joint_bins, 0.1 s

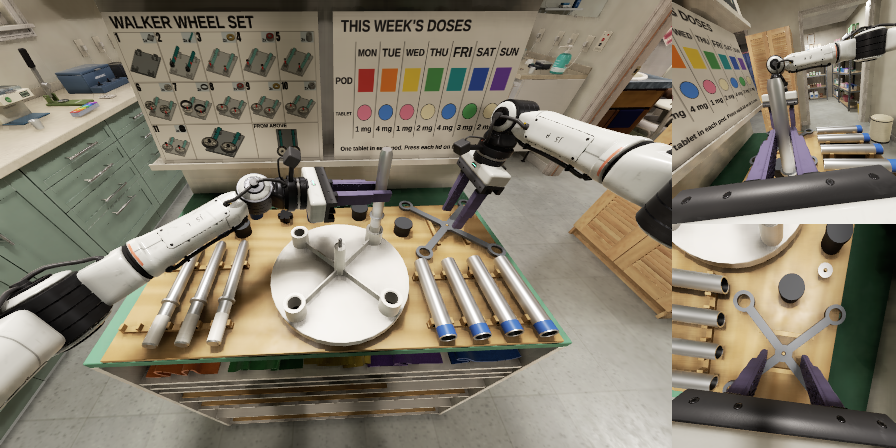R joints 88 35 -92 43 -82 86 -81, 617 -344 64, 0 12 -99, 100 -1 0, 60. L joints 60 23 -65 80 -54 33 -66, 564 -123 189, 18 -97 -14, -98 -19 0, 24. Torso joints 380. Base. Head -3 44. Camera 152 -4 493, 72 -3 -69, -5 -100 0

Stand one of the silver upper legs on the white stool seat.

128 128 128 128 128 128 128 120 128 128 128 128 128 128 128 87 128 128 128 128 128 128
